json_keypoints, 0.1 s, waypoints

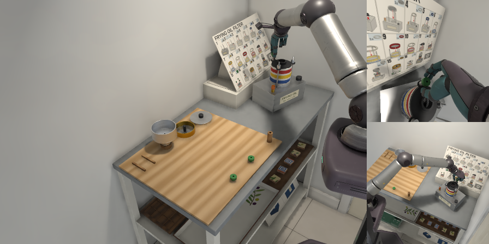R 447 -618 1108, -1 2 -100, 26 -97 -2, 31, tips 15 24 124, 24 70 126, 6 70 125, -10 41 63, -22 40 55. Base. Camera 198 854 1769, 39 -71 -59, -90 -42 -8
{"arm": {"points": [448.7, -620.1, 1228.2, 440.9, -593.6, 1108.7, 454.0, -643.0, 1107.8], "thumb": [15.2, 24.0, 123.9], "index": [23.8, 70.1, 125.6], "middle": [6.3, 70.1, 125.1], "ring": [-9.8, 41.0, 62.6], "little": [-21.7, 40.5, 55.4]}, "base": [0.0, 0.0, 0.000]}

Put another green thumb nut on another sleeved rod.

{"arm": {"points": [448.2, -620.2, 1231.1, 435.1, -598.7, 1111.1, 461.5, -641.3, 1111.1], "thumb": [15.1, 24.4, 123.7], "index": [24.6, 70.2, 125.6], "middle": [6.5, 70.2, 125.1], "ring": [-10.5, 41.0, 63.6], "little": [-21.8, 40.4, 58.2]}, "base": [0.4, 0.3, 0.000]}
